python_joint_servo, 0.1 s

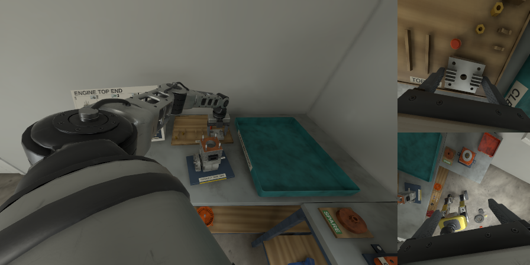R joints 159 38 -121 91 -39 107 -135, 346 -208 541, 0 0 -100, 0 -100 0, 110. L joints 69 47 -91 45 92 -68 53, 518 458 30, 0 0 -100, 82 -57 0, 86. Torso joints 470. Base. Head 53 42. Camera 90 67 550, 45 59 -67, 80 -60 0
right.servo_j([2.779, 0.662, -2.120, 1.582, -0.684, 1.872, -2.351])
right.gripper.move(0.110)
left.servo_j([1.205, 0.822, -1.596, 0.782, 1.604, -1.190, 0.922])
left.gripper.move(0.086)
torso.move(0.470)
base.move(0.000, 0.000, 0.000)
head.move(0.924, 0.734)

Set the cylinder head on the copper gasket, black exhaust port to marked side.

left.gripper.move(0.066)
